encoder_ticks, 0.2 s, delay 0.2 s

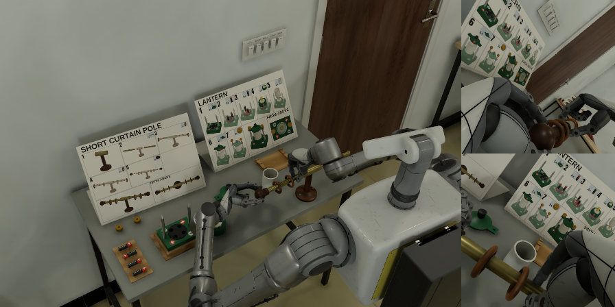R joints 54 37 -69 131 26 -98 86, 536 -40 135, 0 0 -100, 100 10 0, 4, tips 16 36 134, 17 64 135, 7 49 67, -11 46 60. L joints 12 41 -18 107 120 -48 16, 523 122 129, -36 -93 -5, -93 37 0, 33, tips 14 -26 134, 26 -74 135, 7 -75 135, -11 -44 63. Torso joints 717. Base. Camera -489 763 1441, 65 -34 -68, -45 -89 1
2657,2473,1264,3536,2348,929,3031,4,16,36,134,17,64,135,7,49,67,-11,46,60,2181,2514,1847,3264,3409,1503,2230,33,14,-26,134,26,-74,135,7,-75,135,-11,-44,63,717,0,0,2048

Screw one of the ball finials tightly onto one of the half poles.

2658,2474,1266,3536,2351,927,3030,0,24,69,119,24,34,120,7,49,68,-11,46,60,2142,2384,1991,3265,3401,1377,1635,18,16,-43,130,24,-66,133,7,-67,132,-11,-47,60,716,0,0,2048
